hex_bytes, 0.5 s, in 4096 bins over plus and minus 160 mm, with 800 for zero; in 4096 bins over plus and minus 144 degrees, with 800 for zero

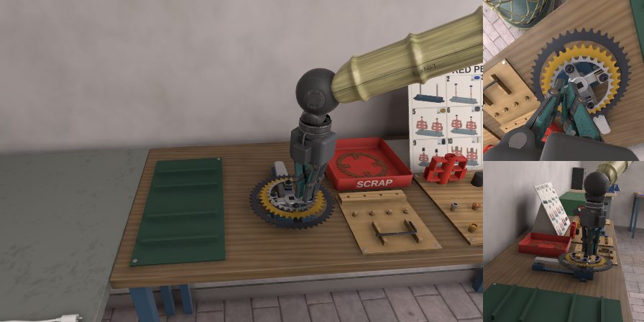R 140 465 595, -1 100 0, -73 0 68, 8. Camera 558, -1 55 84, 100 2 0

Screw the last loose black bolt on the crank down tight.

7F98528008007FE95AFFF
